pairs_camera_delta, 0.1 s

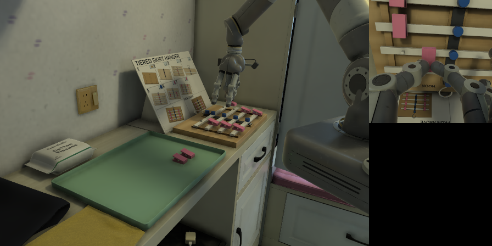R 192 -112 1203, -3 94 34, -51 28 -82, 1, tips 0 -14 176, 30 96 176, 0 10 178, -30 96 176. Base. Camera 418, 2 -94 -34

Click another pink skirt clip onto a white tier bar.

position x=+20 y=-4 z=+37 rotation rx=+0.4 ry=+0.0 rz=+0.0 grip=-1 thumb thumb_x=+0 thumb_y=+5 thumb_z=-2 index index_x=+0 index_y=+6 index_z=-3 middle middle_x=+0 middle_y=-8 middle_z=-3 ring ring_x=+0 ring_y=+6 ring_z=-2 | base forward=+0 left=+0 turn_left=+0.0
